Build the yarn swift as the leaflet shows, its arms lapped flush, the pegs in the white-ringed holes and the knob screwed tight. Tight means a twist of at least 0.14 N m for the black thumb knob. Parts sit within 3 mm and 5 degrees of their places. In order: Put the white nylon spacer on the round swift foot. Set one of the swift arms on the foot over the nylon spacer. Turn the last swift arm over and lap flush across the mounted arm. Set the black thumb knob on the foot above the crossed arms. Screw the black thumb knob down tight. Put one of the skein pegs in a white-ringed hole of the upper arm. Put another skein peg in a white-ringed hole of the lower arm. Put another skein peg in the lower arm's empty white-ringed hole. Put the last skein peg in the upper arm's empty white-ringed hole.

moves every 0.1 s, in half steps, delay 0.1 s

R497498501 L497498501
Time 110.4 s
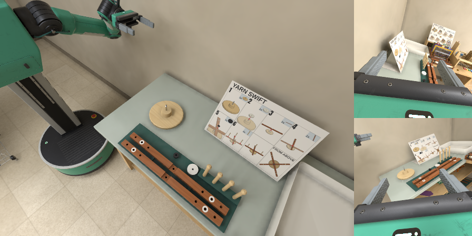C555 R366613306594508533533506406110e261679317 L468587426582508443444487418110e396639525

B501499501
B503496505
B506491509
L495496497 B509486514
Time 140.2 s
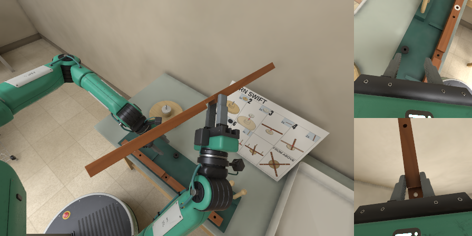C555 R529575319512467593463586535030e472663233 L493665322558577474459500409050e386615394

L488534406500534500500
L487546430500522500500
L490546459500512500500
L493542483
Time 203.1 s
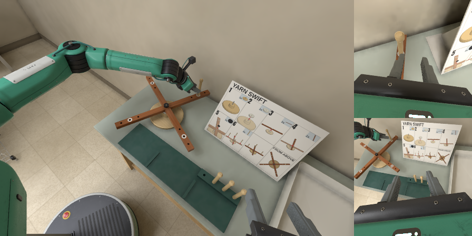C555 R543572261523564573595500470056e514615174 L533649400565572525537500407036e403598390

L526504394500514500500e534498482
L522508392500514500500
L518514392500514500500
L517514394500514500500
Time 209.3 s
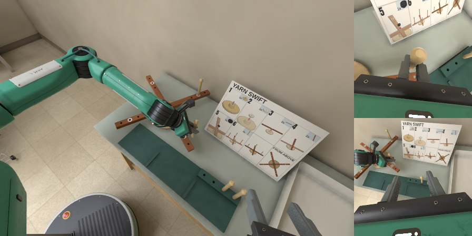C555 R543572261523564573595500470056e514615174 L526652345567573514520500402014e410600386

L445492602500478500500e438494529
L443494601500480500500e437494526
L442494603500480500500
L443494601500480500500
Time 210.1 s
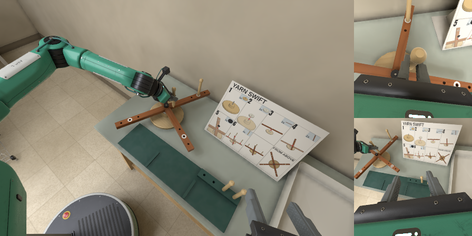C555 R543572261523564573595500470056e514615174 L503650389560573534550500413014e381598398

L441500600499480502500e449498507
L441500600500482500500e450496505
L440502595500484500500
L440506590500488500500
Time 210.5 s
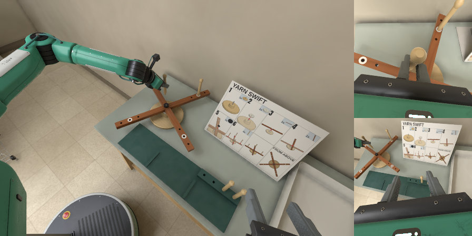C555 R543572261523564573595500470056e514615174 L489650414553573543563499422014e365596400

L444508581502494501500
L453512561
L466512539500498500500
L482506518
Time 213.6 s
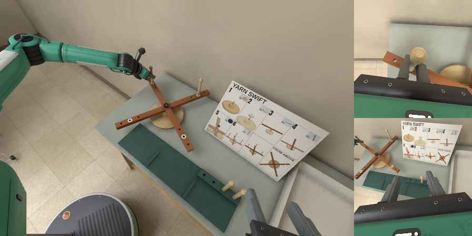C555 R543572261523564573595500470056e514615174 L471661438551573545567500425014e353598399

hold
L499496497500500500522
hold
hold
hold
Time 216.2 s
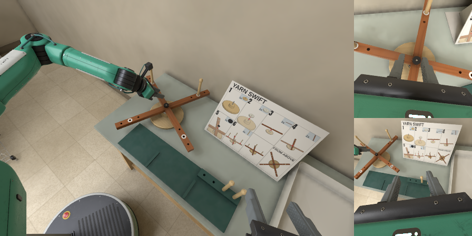C555 R543572261523564573595500470056e514615174 L489650387559573534550500413036e371598399

L559512400500520500500e581508488
L558512402500520500500
L558510402500518500500
L556512401500518500500e583514475
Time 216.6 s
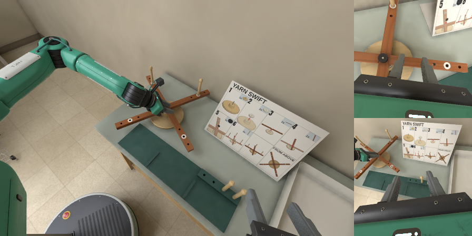C555 R543572261523564573595500470056e514615174 L500653369563573526538500408036e383599397

L556512401498520499500e580512472
L556512401499520497500e577516468
L554514400501520498500e580516463
L553514402500518500500e580514458
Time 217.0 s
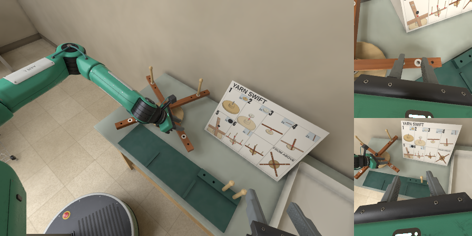C555 R543572261523564573595500470056e514615174 L513656347566573517525500403036e400602391

L553514402500518500500e578514455
L552516401500518500500e575516451
L553516399500520500500e572516447
L552516401498520499500e570516444
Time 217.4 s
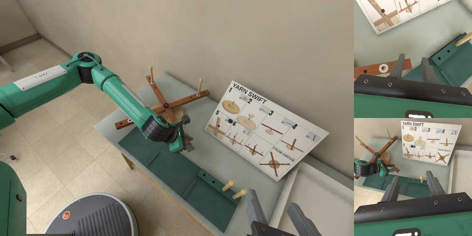C555 R543572260523564573595500470056e514615174 L525660325568573508512500401036e417605381

L553516402499518497500e568516438
L554520404501514498500e566518433
L555520407500512500500e565518428
L558522415500508500500e560522423
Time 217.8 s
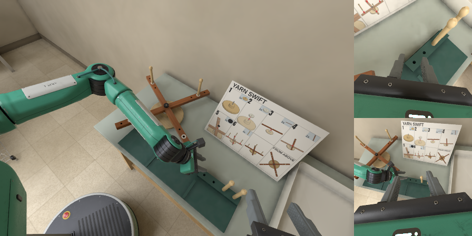C555 R543572260523564573595500470056e514615174 L537664304569573499499500400036e432608368

L559524429499506497500e556520423
L553522455
L539516482
L520508497500500500500
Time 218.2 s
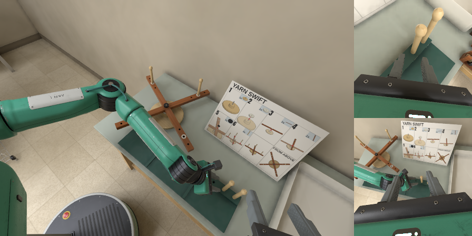C555 R543572260523564573595500470056e514615174 L549670288569573496494500400036e443612353

hold
hold
hold
hold
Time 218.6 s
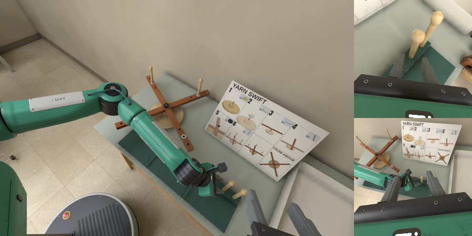C555 R543572260523564573595500470056e514615174 L552671288569573496494500400036e444613350

hold
L498498504
L497498505
hold
hold
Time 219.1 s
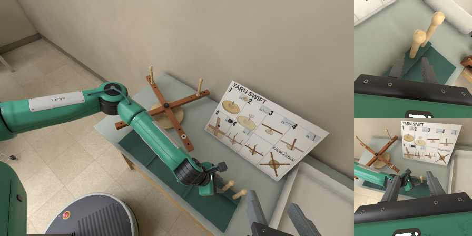C555 R543572260523564573595500470056e514615174 L552671288569573496494500400036e444613350

hold
L510502498
L522506496
L529510497
L528512499
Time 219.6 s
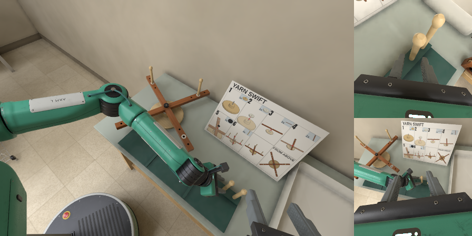C555 R543572260523564573595500470056e514615174 L555672288569573496494500400036e445613348

L522510500
L516506499
L509502500
hold
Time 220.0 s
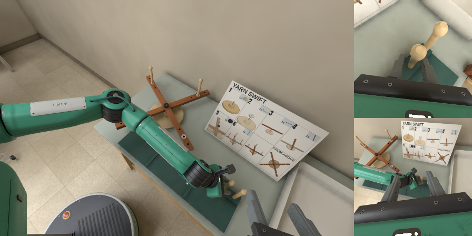C555 R543572260523564573595500470056e514615174 L560674288568573496494500400036e447615343

hold
L497496501500500500464
hold
hold
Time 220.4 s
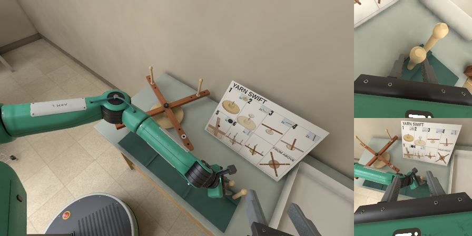C555 R543572260523564573595500470056e514615174 L561675287568573496494500400028e448615343

hold
hold
hold
L497476501
L496452503
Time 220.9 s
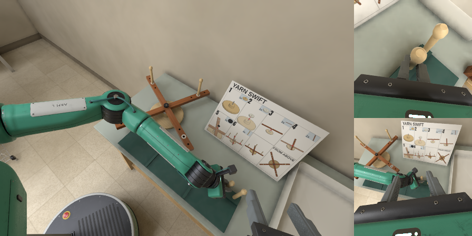C555 R543572260523564573595500470056e514615174 L561674287568573496494500400014e448615343

L489436508
L476434517498498499500
L457438536500494500500e475466552
L437450555500492500500e462468568
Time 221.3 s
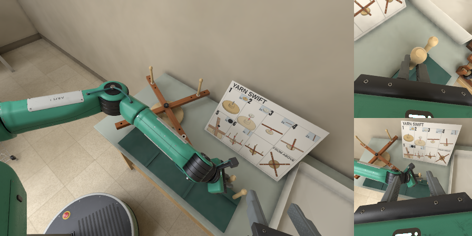C555 R543572260523564573595500470056e514615174 L558661290569573496495500400014e447609347

L422460568500492500500e451476578
L417470574500492500500e440480581
L416476576499490502500
L415480577499488502500
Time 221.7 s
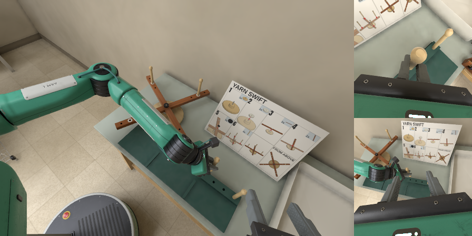C555 R543572260523564573595500470056e514615174 L542653305569572501501500400014e436603364

L416484580500490500500
L418490584500490500500e425490562
L428498587499490502500
L443506583501494503500
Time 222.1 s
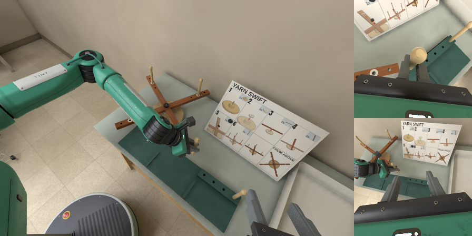C555 R543572260523564573595500470056e514615174 L525651322569572506509500400014e420601380

L462512568
L480512551500498500500
L493508526
L496502507
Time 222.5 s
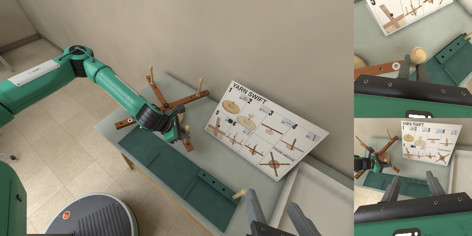C555 R543572261523564573595500470056e514615174 L519653336568573507511500401014e407601388

hold
hold
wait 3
L499498497
hold
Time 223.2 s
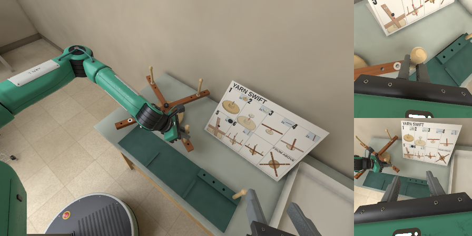C555 R543572261523564573595500470056e514615174 L518653336568573508511500401014e407601388

hold
hold
L495502522e491498504
L494508542e478496511
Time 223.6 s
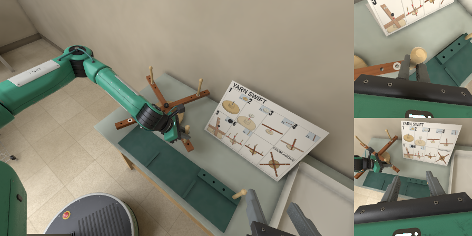C555 R543572260523564573595500470056e514615174 L519653336568573507511500401014e407601388

L494508546
L494508537
L495510522
L497512505
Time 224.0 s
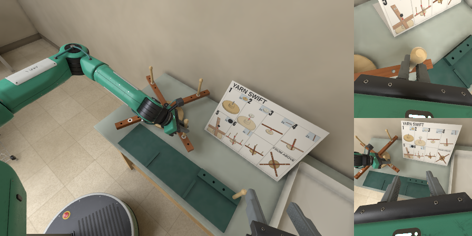C555 R543572261523564573595500470056e514615174 L518656345568573507511500401014e402601390

L498516499
L498522499
L498520499
L498516499
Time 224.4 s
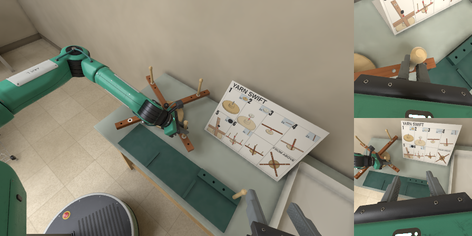C555 R543572260523564573595500470056e514615174 L518660345568573507511500401014e402603390

hold
hold
hold
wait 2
L498498499500500500522
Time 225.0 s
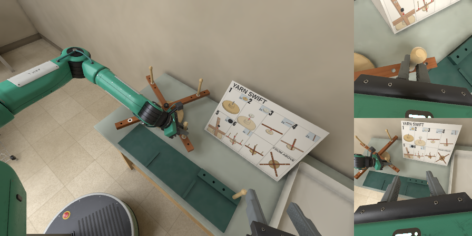C555 R543572261523564573595500470056e514615174 L518661345568573508511500401014e402605390

hold
hold
hold
hold
